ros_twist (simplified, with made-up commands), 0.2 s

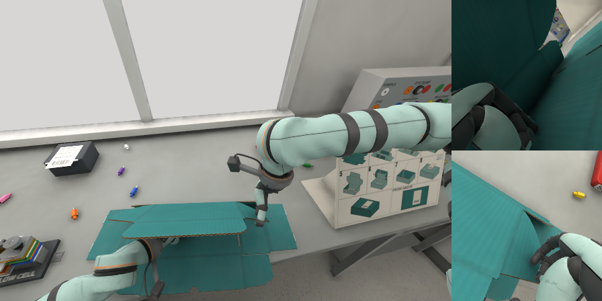R 328 -142 150, -57 28 -77, 69 -35 -64, 32, tips 13 9 91, 13 70 92, 5 37 63. L 414 16 9, 34 -38 -86, -58 64 -51, 0, tips 17 -37 68, 14 -43 105, 5 -37 63. Base. Head -13 32. Camera 155 -20 518, 74 -19 -64, -22 -98 3

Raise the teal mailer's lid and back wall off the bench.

right_twist: {linear: {x: 0.162, y: -0.028, z: 0.106}, angular: {x: -0.07, y: -0.16, z: 0.00}}
right_gripper: {position: 0.032}
right_thumb: {thumb_x: 0.000, thumb_y: 0.000, thumb_z: 0.000}
right_index: {index_x: 0.000, index_y: 0.000, index_z: 0.000}
right_middle: {middle_x: 0.000, middle_y: 0.000, middle_z: 0.000}
left_twist: {linear: {x: 0.000, y: 0.000, z: 0.000}, angular: {x: 0.00, y: 0.00, z: 0.00}}
left_gripper: {position: 0.000}
left_thumb: {thumb_x: 0.000, thumb_y: 0.000, thumb_z: 0.000}
left_index: {index_x: 0.000, index_y: 0.000, index_z: 0.000}
left_middle: {middle_x: 0.000, middle_y: 0.000, middle_z: 0.000}
cmd_vel: {linear: {x: 0.000, y: 0.000}, angular: {z: 0.00}}
head: {pan: 0.00, tilt: 0.00}
